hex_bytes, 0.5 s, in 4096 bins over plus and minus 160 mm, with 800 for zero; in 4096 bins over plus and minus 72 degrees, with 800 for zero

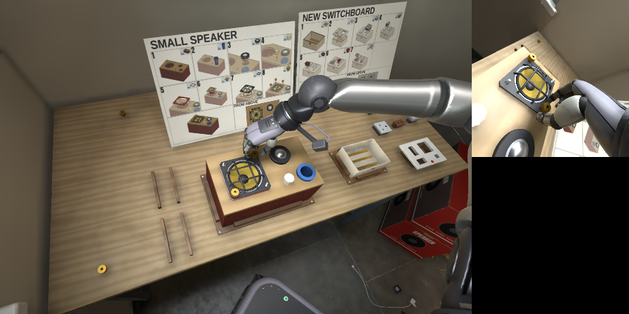R 94 488 308, 2 100 0, -99 2 -17, 12, tips 13 22 104, 13 57 106, 5 37 60, -8 34 54. Base. Camera 630, 8 85 52, 100 -9 0

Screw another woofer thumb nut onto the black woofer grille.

80280A7F47F87F81E3D9C8008008008008008007FE7FD80D800800800800800800
